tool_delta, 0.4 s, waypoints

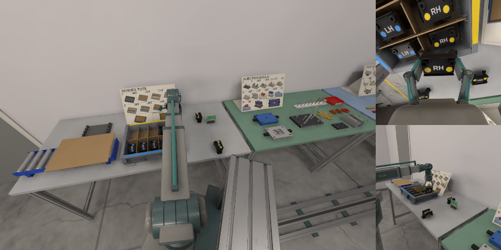R -86 669 702, 1 100 0, 7 0 100, 69. Base. Camera 799, 0 70 71, 100 0 0

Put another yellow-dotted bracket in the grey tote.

R670480505500500470489 B500500500
